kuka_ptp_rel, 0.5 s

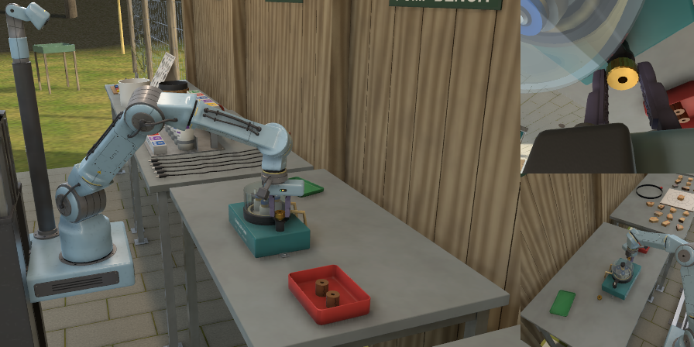R joints 54 40 38 80 -48 81 -101, 550 -303 114, 0 0 -100, 90 -43 0, 28. Torso joints 395. Base. Camera 102 -1548 671, 30 90 -32, 95 -32 -1

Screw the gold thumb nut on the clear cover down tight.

PTP_REL {A1 -7.32, A2 -1.64, A3 -10.77, A4 -1.40, A5 7.72, A6 -1.70, A7 52.52}
GRIP(20.4)
